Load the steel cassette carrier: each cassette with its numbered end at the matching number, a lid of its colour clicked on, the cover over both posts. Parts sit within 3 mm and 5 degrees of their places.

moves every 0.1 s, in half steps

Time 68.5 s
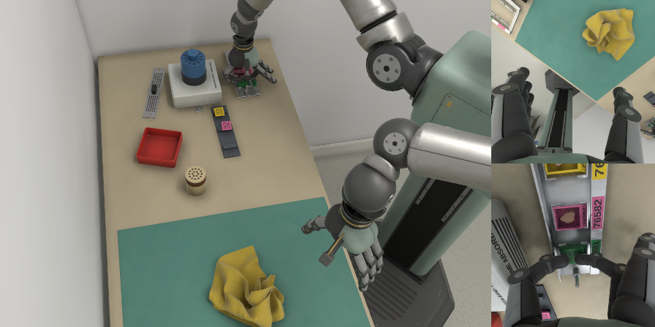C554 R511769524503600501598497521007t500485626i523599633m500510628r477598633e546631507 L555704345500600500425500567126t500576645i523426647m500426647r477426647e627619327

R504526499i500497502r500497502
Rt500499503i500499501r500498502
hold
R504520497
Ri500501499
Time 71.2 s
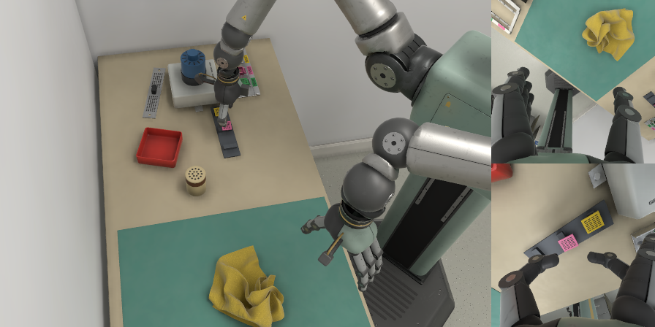C554 R499760478501600502522497597041t500470629i523602629m500528631r477602629e537619485 L555704345501600500425500567126t500576645i523426647m500426647r477426647e627619328

R498542488498486500500
R502530498
R502514500
hold
hold
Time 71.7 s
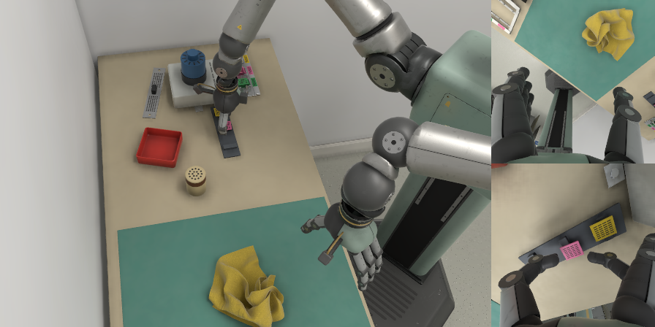C554 R499765477500600501518498598041t500470629i523602629m500528631r477602629e533624486 L555704345501600500425500567126t500576645i523426647m500426647r477426647e627619327

hold
hold
hold
R504506499
R504512499
R502512500500502500500
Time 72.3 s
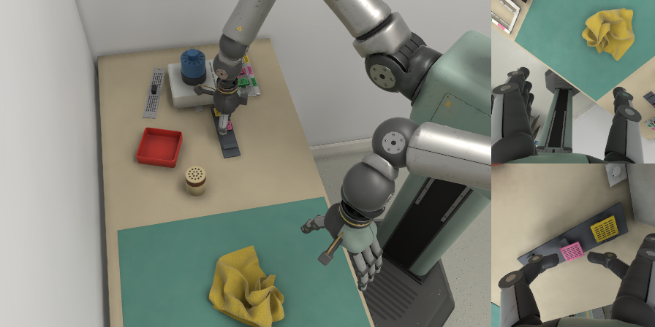C554 R499767477500600502519498598041t500470629i523602629m500528631r477602629e532625486 L555704345501600500425500567126t500576645i523426647m500426647r477426647e627619327

R502510500t500502500m500498500
R502508502t500505500m500495500
Rt500505500m500495500
Rt500504500m500495500
R504498499t500503500m500495500
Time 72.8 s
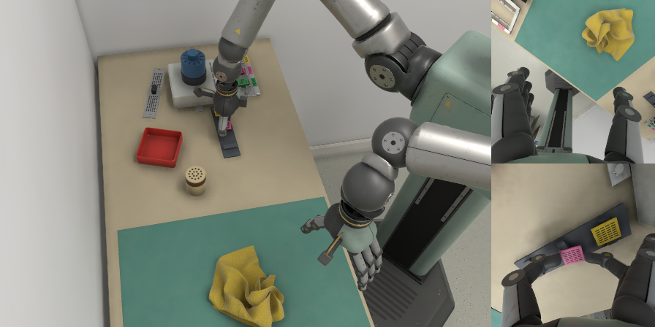C554 R498769478501600502519498598032t500474629i523602629m500523631r477602629e531627487 L555704345501600500425500567126t500576645i523426647m500426647r477426647e627619327

Rm500495500
Rt500503500
R502498500t500503500
Rt500500499m500498499
Rt500501498i500497502m500495497r500496503
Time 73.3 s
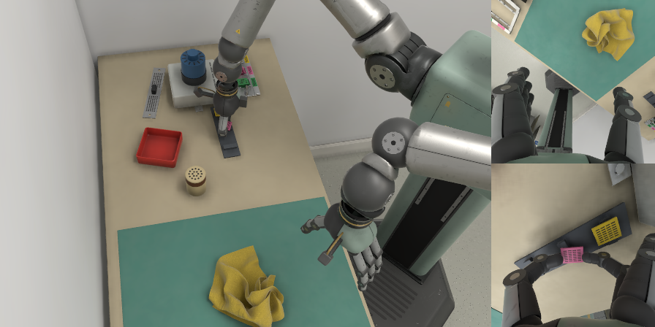C554 R499769477501600502519498598027t500476630i523602629m500520631r477602629e531627487 L555704345501600500425500567126t500576645i523426647m500426647r477426647e627619327

Ri500495504r500495505
Rt500503498i500494505m500495498r500494505
Ri500497502r500494505
Ri500499501r500494505
R502496500t500503499r500493505
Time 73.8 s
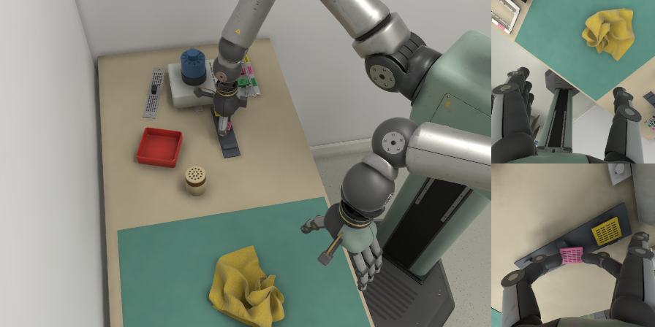C554 R499769477501600502519498598027t500475629i523592638m500520630r477595636e531627487 L555704345501600500425500567126t500576645i523426647m500426647r477426647e627619327

R502486500r500495503
R504474501500502500500r500499501
R505456505500512500500r500498501
R506440511500524500500
R506434529500542502500r500499500
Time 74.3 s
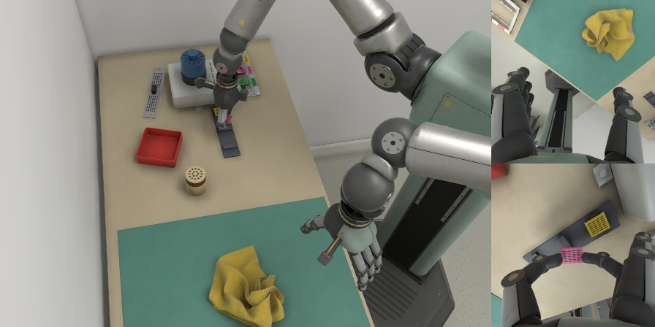C554 R499762478501600502525498597027t500475629i523594637m500519630r477590639e536620486 L554704345501600500425500567126t500576645i523426647m500426647r477426647e627619327

R511440551500560500500r500499501
R512460567500570500500r500498501
R512478579500576500500
R514492585498576498500r500499500
R515498587498572500500r500499500
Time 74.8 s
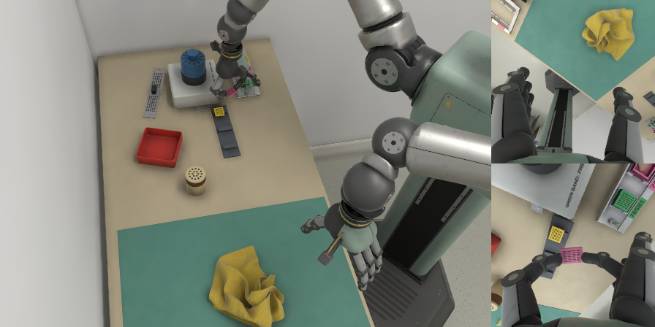C554 R501751497501600501581499559027t500475629i523594637m500519630r477587641e548616494 L555704345501600500425500567126t500576645i523426647m500426647r477426647e627619328

R518500594500566500500
R521498602502554500500
R521500614502532500500
R519506618
R518524607
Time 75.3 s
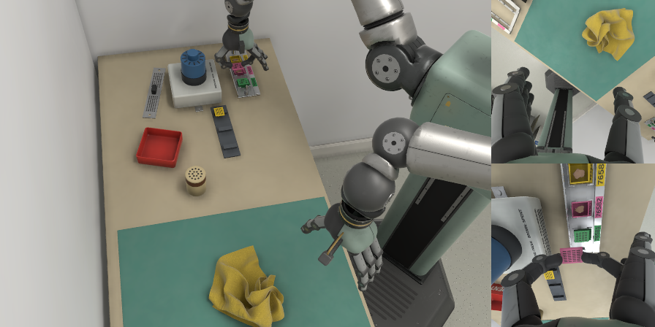C554 R506751523502600500597498522027t500475629i523594637m500519630r477586641e552620503 L555704345501600500425500567126t500576645i523426647m500426647r477426647e627619327

R514542583
R509552547
R505552518
R502540502
R502522500
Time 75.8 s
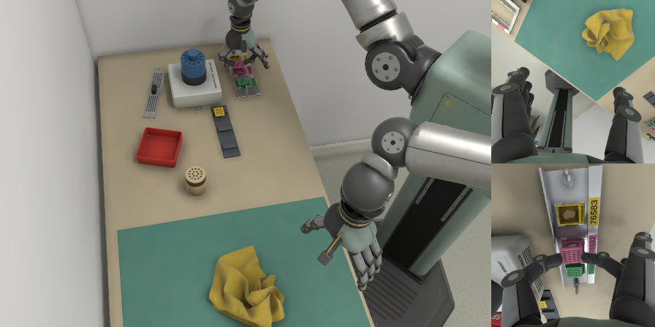C554 R508765538502600500597498523027t500475629i523594637m500519630r477586641e548631508 L554704345501600500425500567126t500576645i523426647m500426647r477426647e627619327

R504508499
hold
hold
hold
R502500500
R502504500500502500500
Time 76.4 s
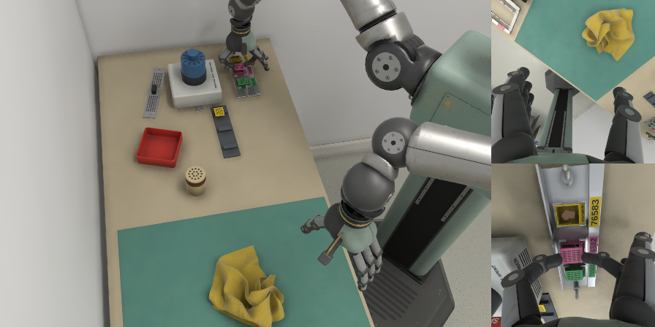C554 R508766538502600501597498523027t500475629i523594637m500519630r477586641e547632509 L555704345501600500425500567126t500576645i523426647m500426647r477426647e627619327

R502508500500504500500
R502508500
R502508500
R502508500
R502506502
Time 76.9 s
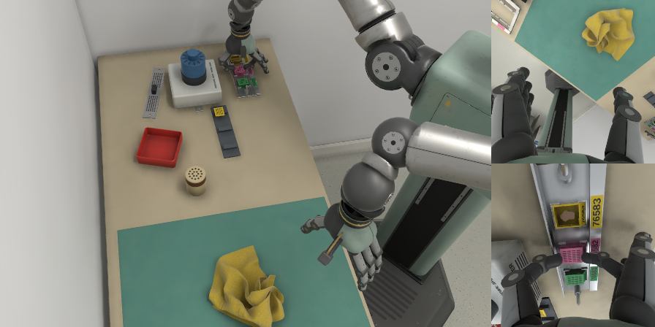C554 R508769538502600501598498521027t500475629i523594637m500520630r477586641e546634509 L555704345501600500425500567126t500576645i523426647m500426647r477426647e627619327

R502498500
hold
hold
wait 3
R502498502
R502500502t500501499m500498499
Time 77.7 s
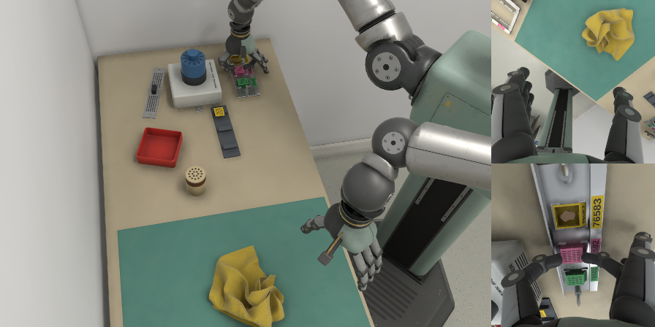C554 R508769538502600501598498521027t500475629i523594637m500519630r477586641e546634509 L555704345501600500425500567126t500576645i523426647m500426647r477426647e627619327

Rt500499500m500500501
Rm500501500
Rt500499500
Rt500498500m500502500
Rt500497500m500502500
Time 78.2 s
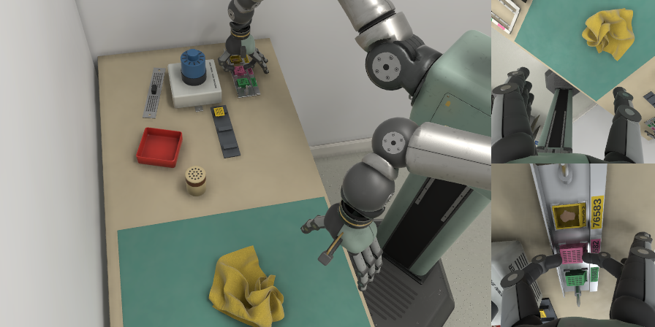C554 R508769538502600501598498521029t500475628i523594637m500521631r477586641e546634509 L555704345501600500425500567126t500576645i523426647m500426647r477426647e627619327

R502498500t500493501i500501499m500506500r500502499
R502494500t500491501i500505496m500507500r500509494
R502490500r500511493
R504486499t500504501i500509492m500497500r500514490
R504488499t500508500m500492500
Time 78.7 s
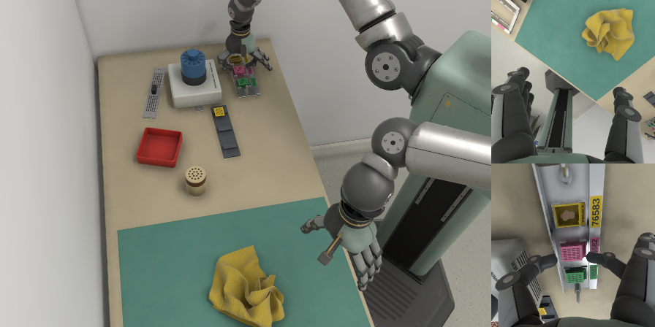C554 R508767538502600501598498521042t500468629i523598633m500527631r477597634e547633509 L554704345501600500425500567126t500576645i523426647m500426647r477426647e627619327

R502490502t500509500m500488500r500506495
Rt500508500m500489500
R500498500500500498500t500509500m500495500
Rt500509500m500496500
Rt500503499m500499499
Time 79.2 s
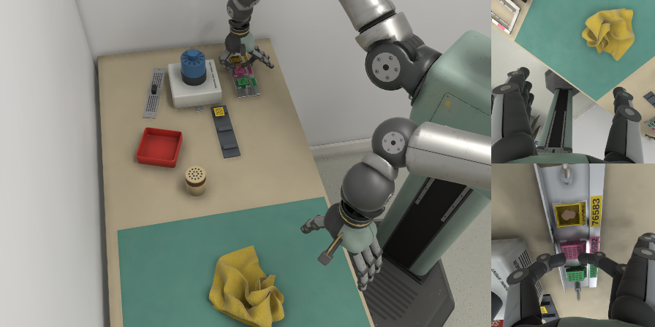C554 R507767538503600501598497521015t500482630i523599632m500514631r477603629e547633509 L555704345501600500425500567126t500576645i523426647m500426647r477426647e627619327

Rt500498498i500502498m500494498r500497502
Rt500499499i500504497m500499500r500501500
R502502502t500503500
R502506502t500505501m500501501r500502499
R502510500t500501500m500499500
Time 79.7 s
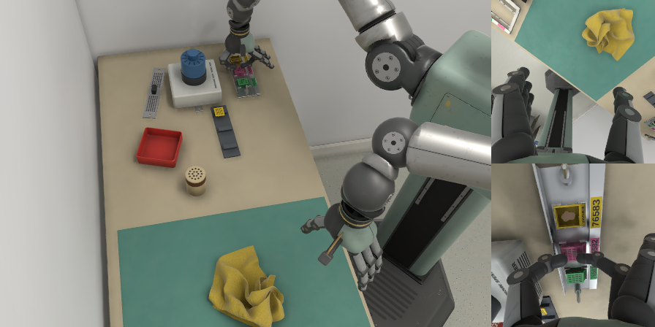C554 R507768538503600501598497521011t500483629i523602630m500512631r477603629e546633509 L555704345501600500425500567126t500576645i523426647m500426647r477426647e627619327

R502514500t500502499i500497502m500496498r500495504
R502514500t500501500i500500499m500500499r500499501
R504518499t500502500i500499501m500498499r500499501
R504522499500502498500i500496503m500498500r500495504
R504526499r500494505
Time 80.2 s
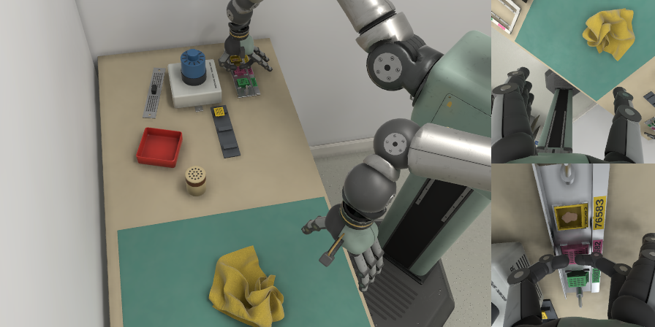C554 R507770538502600501598498521007t500486626i523599632m500510627r477599633e545635509 L555704345500600500425500567126t500576645i523426647m500426647r477426647e627619328

R506526499i500494505r500494505
Ri500494504r500494504
Ri500494504r500496503
Ri500493504r500497502
R508520501i500496503r500497502
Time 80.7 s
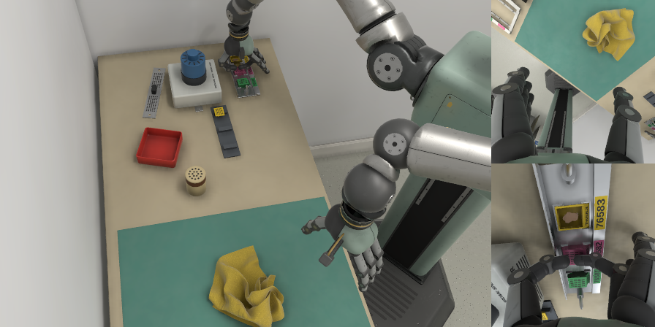C554 R507770538502600501598498521005t500486625i523590638m500508626r477592637e545636509 L555705345500600500425500567126t500576645i523426647m500426647r477426647e627620328

R508510501t500499503i500501500m500503503r500501499
R508496499t500497504i500507495m500505504r500507495
R510468497t500493504i500511492m500511504r500511491
R512440488t500489504i500510492m500515503
R523436448t500490502m500511501r500504496
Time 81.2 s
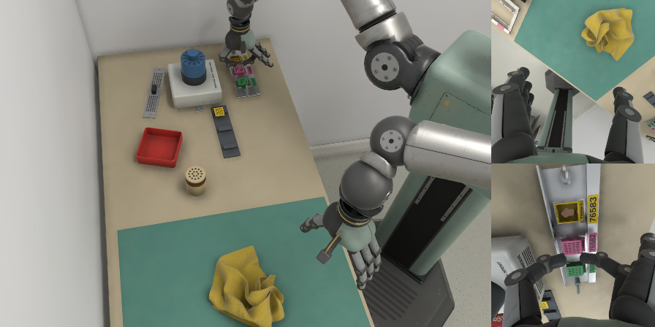C554 R508762536503600501598497520023t500479629i523600631m500519630r477598633e548630508 L554704345501600500426500567126t500576645i523426647m500426647r477426647e627619328

R533452406i500504497r500502498
R527474383t500497500m500502500
R510492377498498502500
R475500384r500502498
R443500397
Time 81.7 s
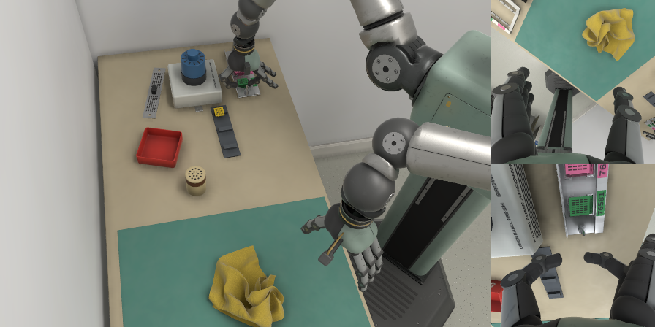C554 R508757505502600501598498521031t500475629i523603629m500523630r477597634e551620501 L555704345501600500425500567126t500576645i523426647m500426647r477426647e627619328

R427504416
R426508434
R445520455
R468530472
R486530488
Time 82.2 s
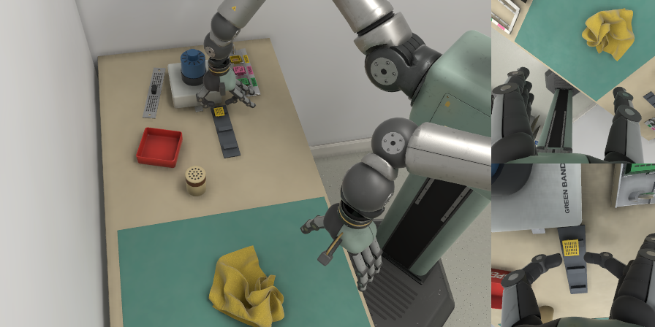C554 R493763491502600500598498521031t500475629i523603629m500523630r477596635e539629499 L554704345501600500425500567126t500576645i523426647m500426647r477426647e627619327

R498520498
R502510502500500502500
hold
hold
hold
hold
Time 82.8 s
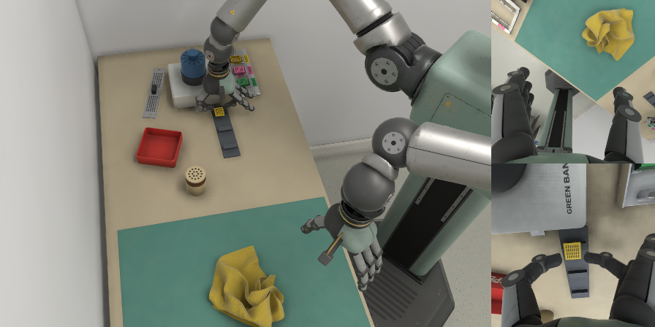C554 R493765491502600501598498521031t500475629i523603629m500523630r477596635e538631499 L555704345501600500425500567126t500576645i523426647m500426647r477426647e627619327

R502502500
R504506499
R504510499
R504510499
R502508500
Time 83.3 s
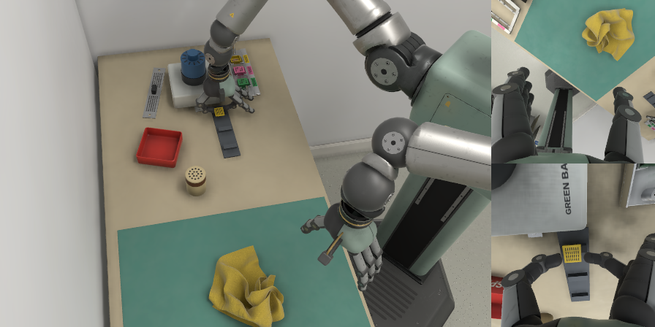C554 R493768491502600500598498521031t500475629i523603629m500523630r477596635e537633500 L555704345501600500425500567126t500576645i523426647m500426647r477426647e627619327

R502506500
R502504500
hold
hold
Rt500501500m500499500r500507494
Rt500505500m500496500
